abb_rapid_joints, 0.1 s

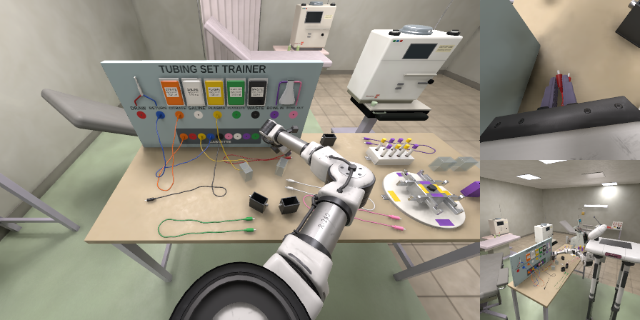R joints 49 88 -102 77 -127 80 98, 892 -235 39, 29 -53 -80, -88 -47 -1, 11. Torso joints 681. Base. Head 0 45. Camera 251 0 625, 71 0 -71, 0 -100 0
MoveAbsJ [49.5,88.5,-102.3,77.4,-126.6,79.7,97.5], vmax, fine, tool0;
g_MoveTo 11.0;
Set_torso [681.0];
Set_base [0.0,0.0,0.0];
Set_head [0.0,45.0];

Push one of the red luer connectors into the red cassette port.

MoveAbsJ [53.2,93.4,-99.0,82.8,-122.4,83.1,94.1], vmax, fine, tool0;
g_MoveTo 0.4;
Set_base [-0.1,0.2,0.0];
Set_head [0.2,45.0];
